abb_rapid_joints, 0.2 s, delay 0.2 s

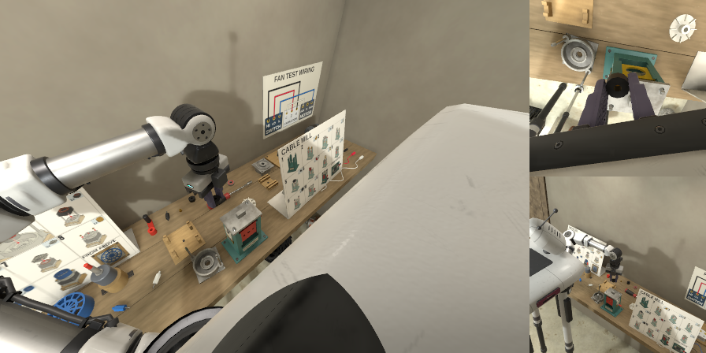R joints -42 110 73 127 64 90 -110, 557 -158 221, 1 0 -100, 39 -92 0, 26. Torso joints 662. Base. Camera 231 -54 608, 54 -48 -69, -66 -75 0
MoveAbsJ [-42.4,110.4,73.4,127.0,64.2,90.4,-110.5], vmax, fine, tool0;
g_MoveTo 26.2;
Set_torso [661.8];
Set_base [0.0,0.0,0.0];

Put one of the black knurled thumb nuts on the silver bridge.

MoveAbsJ [-42.2,108.9,69.3,137.8,62.2,89.3,-143.4], vmax, fine, tool0;
g_MoveTo 18.4;
Set_base [-0.2,0.0,0.0];
